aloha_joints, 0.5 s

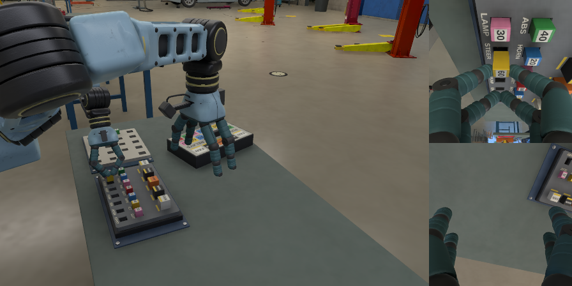R joints 26 121 -18 123 -61 84 110, 332 -397 274, 0 0 -100, 0 100 0, 112, tips 19 -66 131, 19 66 131, -19 66 131, -19 -66 131. L joints 96 30 -120 123 -91 39 69, 303 -17 62, -14 -43 -89, 95 -30 0, 14, tips 18 16 130, 19 -15 130, -19 -7 128, -19 7 128. Torso joints 712. Base. Camera -57 -840 599, 61 64 -46, 73 -68 2
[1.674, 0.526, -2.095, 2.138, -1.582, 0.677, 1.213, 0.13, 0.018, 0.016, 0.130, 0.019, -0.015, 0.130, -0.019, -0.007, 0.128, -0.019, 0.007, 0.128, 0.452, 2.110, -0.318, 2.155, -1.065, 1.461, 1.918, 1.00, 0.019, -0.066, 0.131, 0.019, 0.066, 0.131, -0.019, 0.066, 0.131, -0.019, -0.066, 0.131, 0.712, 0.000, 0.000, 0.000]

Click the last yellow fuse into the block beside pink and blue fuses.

[1.660, 0.523, -2.099, 2.128, -1.583, 0.671, 1.206, 0.00, 0.018, 0.009, 0.128, 0.019, -0.003, 0.126, -0.019, -0.003, 0.127, -0.019, 0.003, 0.126, 0.452, 2.109, -0.319, 2.154, -1.065, 1.461, 1.918, 1.00, 0.019, -0.066, 0.131, 0.019, 0.066, 0.131, -0.019, 0.066, 0.131, -0.019, -0.066, 0.131, 0.712, 0.000, 0.000, 0.000]
